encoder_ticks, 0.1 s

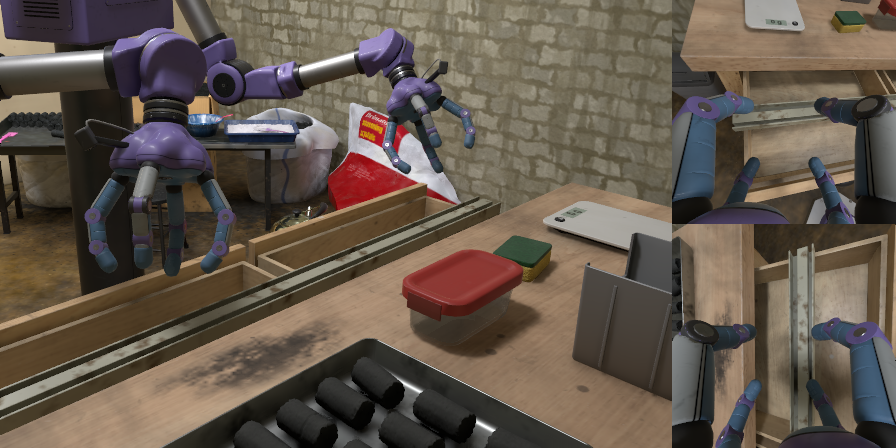R joints -7 59 114 69 -118 -45, 469 -588 910, 15 -47 -87, -19 85 -49, 110, tips 0 -65 178, 65 0 179, 0 65 178, -65 0 178. L joints 23 -2 86 56 -89 130, 739 110 900, 51 -51 -69, 2 -80 60, 120, tips 0 70 179, 69 0 179, 0 -70 179, -70 0 179. Camera 903 -1337 1297, -24 90 -37, 96 27 4
1963,2720,3349,2834,700,1534,110,0,-65,178,65,0,179,0,65,178,-65,0,178,2308,2028,3029,2688,1032,3522,120,0,70,179,69,0,179,0,-70,179,-70,0,179

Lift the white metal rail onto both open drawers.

done
